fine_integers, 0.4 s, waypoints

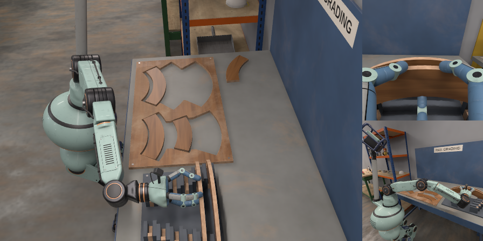R 389 -676 138, 100 -1 -1, -2 -87 -48, 66, tips 0 -35 145, 32 20 146, -44 24 146. Base. Camera 353 -1494 1115, 0 76 -65, 100 -4 -5
38905,-67564,13760,-19514,5156,-19351,6595,0,-3489,14532,3177,2029,14601,-4411,2427,14633,0,0,0

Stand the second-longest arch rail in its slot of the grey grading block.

38909,-67572,12808,-19500,5155,-19350,5102,-100,-2989,14415,2194,2182,14369,-2212,1235,14150,2,0,0
